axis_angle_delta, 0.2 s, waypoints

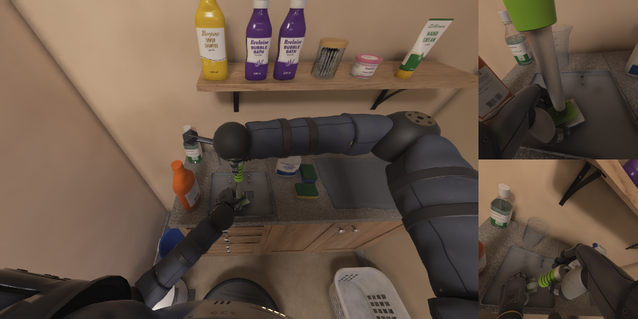R 459 64 1135, 1 2 -100, 99 -11 1, 27, tips 15 23 125, 25 65 126, 6 66 125, -10 43 56, -22 42 51. L 457 68 898, 27 -37 -89, -81 -59 0, 49, tips 15 -15 124, 21 -78 125, 3 -78 126, -12 -77 122, -28 -89 109. Base. Head 8 47. Camera 129 12 1526, 67 10 -74, 14 -99 0

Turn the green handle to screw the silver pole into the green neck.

right position: 0.0 0.0 0.0; rotation: 0.00 0.00 1.00 15.1; gripper: 3.5; thumb: 0.0 -0.4 0.0; index: 0.0 0.6 0.0; middle: 0.0 0.6 0.0; ring: 0.0 0.0 0.1; little: 0.0 0.0 0.0
left position: 0.0 0.0 -0.1; rotation: -0.45 0.83 0.33 0.1; gripper: 3.4; thumb: 0.2 -3.6 -1.0; index: -0.1 2.1 -0.5; middle: 0.1 1.3 -0.3; ring: 0.0 0.3 0.0; little: 0.0 0.0 0.0
base: 0.0 0.0 0.0
